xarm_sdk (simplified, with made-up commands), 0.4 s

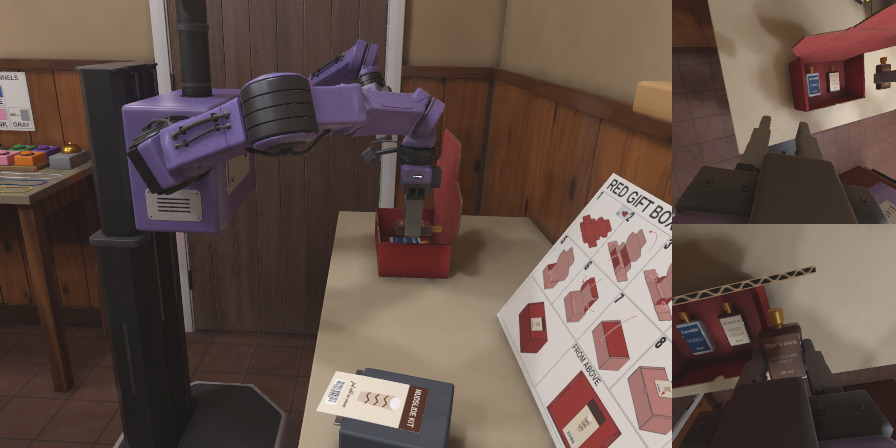R 498 -140 902, 0 -1 -100, 1 -100 1, 47. L 445 232 1005, 27 -40 -87, -29 -90 32, 34. Base. Camera 416 -1096 1245, -6 94 -34, 100 7 2
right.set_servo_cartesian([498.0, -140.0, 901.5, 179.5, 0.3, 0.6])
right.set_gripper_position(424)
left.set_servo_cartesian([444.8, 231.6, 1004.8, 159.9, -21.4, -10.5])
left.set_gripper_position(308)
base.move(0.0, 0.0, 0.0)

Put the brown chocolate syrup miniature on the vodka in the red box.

right.set_servo_cartesian([498.2, -2.4, 896.5, 180.0, 0.4, 1.7])
right.set_gripper_position(335)
left.set_servo_cartesian([444.8, 231.8, 1004.8, 159.8, -21.5, -10.5])
base.move(0.1, 0.0, 0.0)
